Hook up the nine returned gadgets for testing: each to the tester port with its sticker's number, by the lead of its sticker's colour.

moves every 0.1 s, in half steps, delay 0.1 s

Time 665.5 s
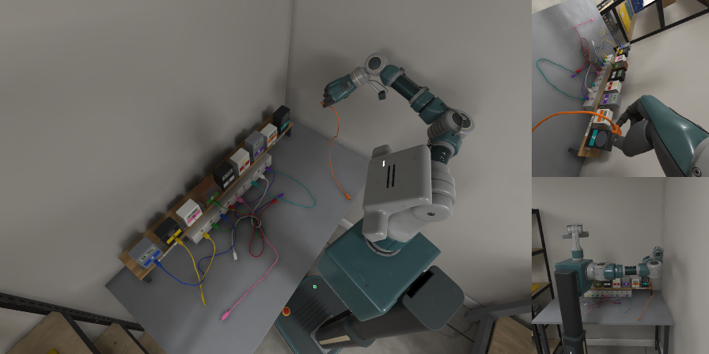C556 R566685460470587540421500439005t515533624i516561625m507545562r490543556l478542550e647654396

hold
hold
hold
hold
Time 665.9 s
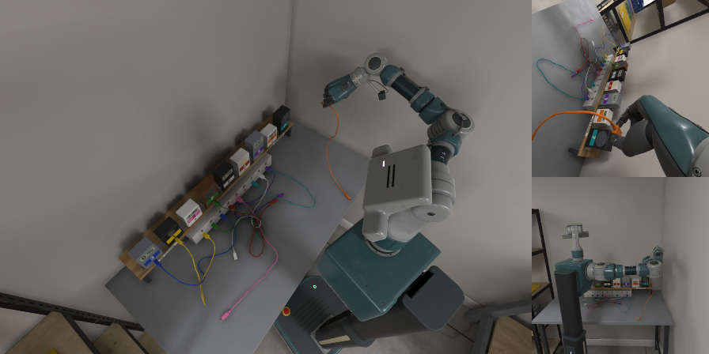C556 R566685460470587540421500439005t515533624i516561625m507545562r490543556l478542550e647654396

hold
hold
hold
hold
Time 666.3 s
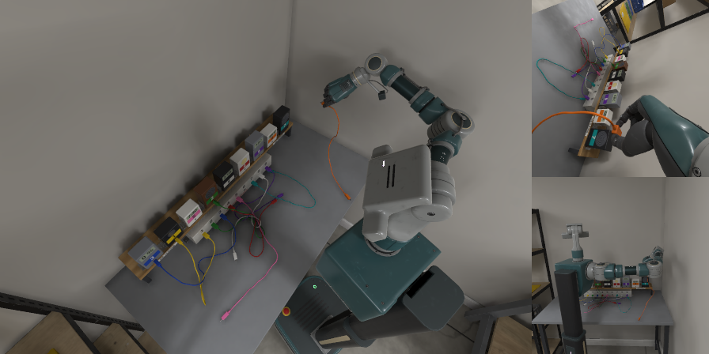C556 R566685460470587540421500439005t515533624i516561625m507545562r490543556l478542550e647654396

R490504481498500499500
R481512462497498497500
R469522438497496497500
R458528421495494496500
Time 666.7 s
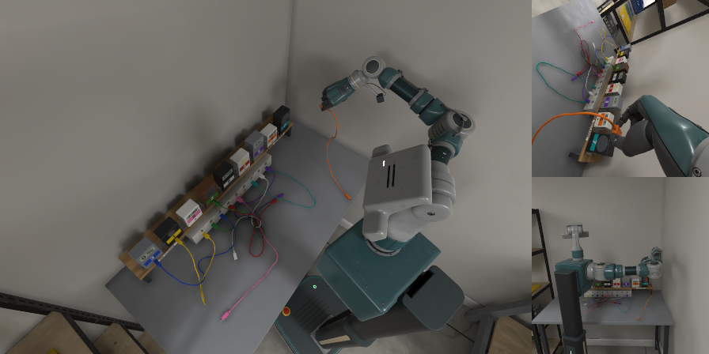C556 R562688453470588538421500438005t515533624i516561625m507545562r490543556l478542550e648655395

R452532410493492495500e507500492
R450534405493492495500e504500495
R450534405493492495500e497502501
R448534404494492493500e493504506
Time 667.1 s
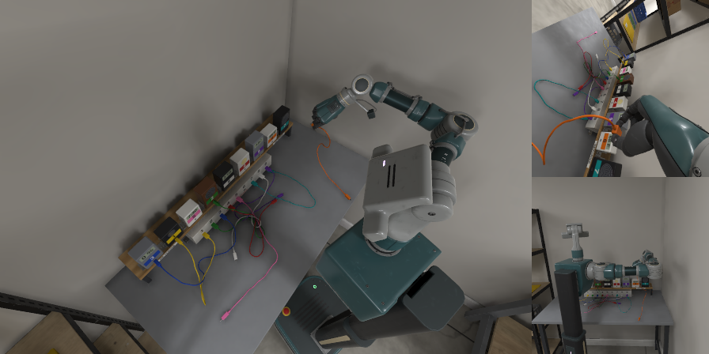C556 R552695434472590532425500434005t515533624i516561625m507545562r490543556l478542550e649655394

R448534404494492493500e487502510
R449536402493492495500e482502512
R449536402493490495500
R449534402493490495500
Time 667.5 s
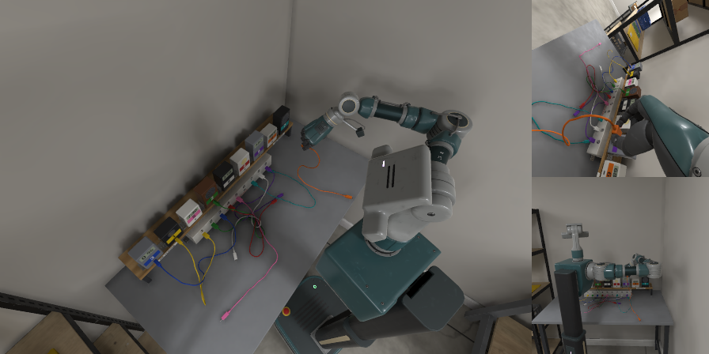C556 R541703414475593526429501429005t515533624i516561625m507545562r490543556l478542550e645656397

R448534404493492495500t501510497i501492498
R448536404494492493500
R448536404494492493500e444504532
R448540404495492496500i501491497e439504529
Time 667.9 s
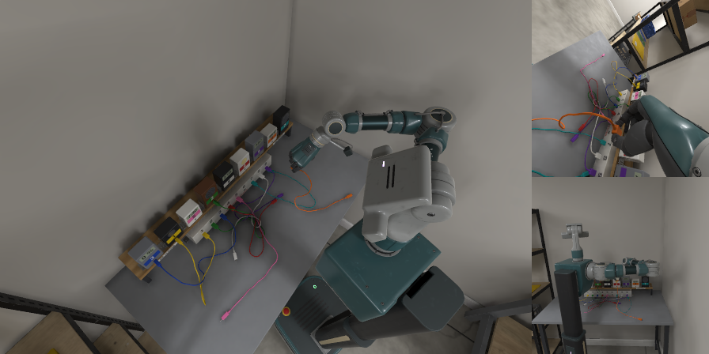C556 R530711394478595521433501425005t515533624i516562625m507545562r490543556l478542550e634657404

R447548412499494502500t501510497i501489497e438508527
R445560422504496506500t502512496i502487496e437520524
R448574447511502515500t502515495i502485495
R451584472519504523500t502517494i503483494
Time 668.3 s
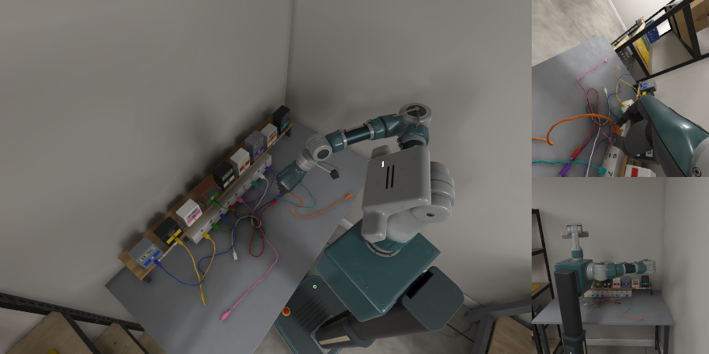C556 R518724379474594524435501424004t515534624i516561625m507545562r490543556l478542550e621661409

R456590497525506529500t502519493i503481493e490590494
R460592519527508535500t503521492i504479491
R461592538526508532500
R454588551526504527500i503479492
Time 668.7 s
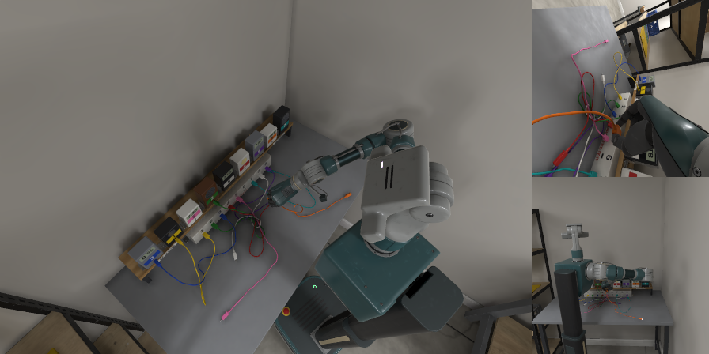C556 R509743382456580541432500427004t515534624i517561625m507545562r490543556l478542550e618680406

R448582561520500519500i502480492
R445576568514496512500
R447564569508492507500
R449552564503488503500
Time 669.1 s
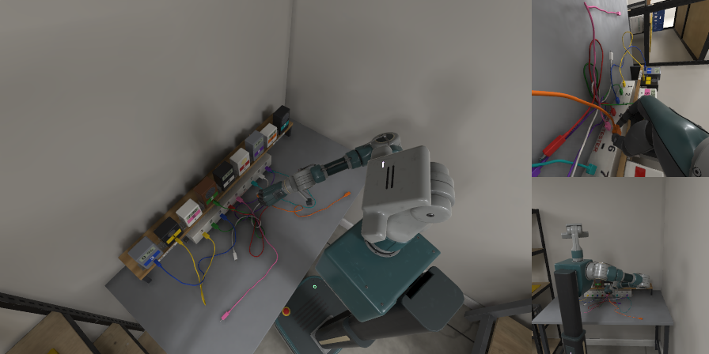C556 R497759396447571547434500425004t515534624i515561625m507545562r490543556l478542550e609688405

R460534553502490501500
R472522538501494498500
R486512518t502518493i503482493
R496502505t501511496i502488496
